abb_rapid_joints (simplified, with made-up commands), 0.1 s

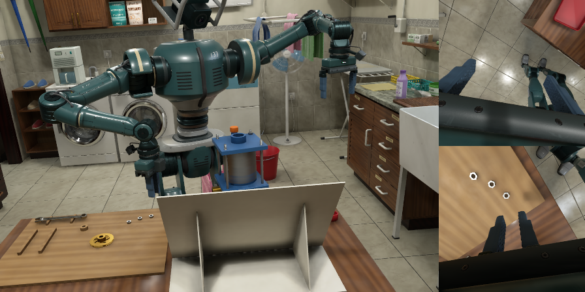R joints 66 68 -92 127 -113 76 16, 329 -262 922, 1 0 -100, -71 70 -1, 22. L joints -18 116 21 105 114 -85 23, 395 406 1168, 0 0 -100, 0 -100 0, 110. Torso joints 489. Base. Camera 1488 -484 1463, -88 35 -33, 39 92 -6
T_ROB_R: MoveAbsJ [66.0,67.9,-92.1,126.6,-112.6,75.9,16.3], v10, fine, tool0;
T_ROB_R: g_MoveTo 21.9;
T_ROB_L: MoveAbsJ [-18.1,115.9,21.4,104.9,114.1,-85.1,22.7], v10, fine, tool0;
T_ROB_L: g_MoveTo 110.0;
Set_torso [488.8];
Set_base [0.0,0.0,0.0];

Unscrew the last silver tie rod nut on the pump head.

T_ROB_R: MoveAbsJ [70.8,65.8,-87.7,129.3,-106.3,83.1,30.9], v300, fine, tool0;
Set_base [-0.1,-0.1,0.0];
